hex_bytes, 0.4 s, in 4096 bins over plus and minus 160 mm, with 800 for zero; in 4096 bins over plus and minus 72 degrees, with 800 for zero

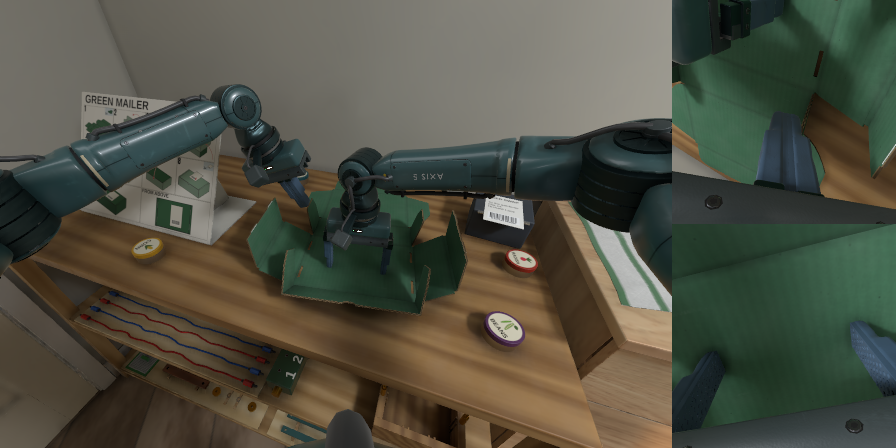R 42 408 395, 0 100 0, -98 0 18, 99. L -68 303 472, 41 90 14, -90 37 25, 0. Base. Head 2 38. Camera 422, 0 61 79, 100 0 0

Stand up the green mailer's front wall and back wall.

80080080080080080016A3BC8B598B80875983EFF3800800800800800
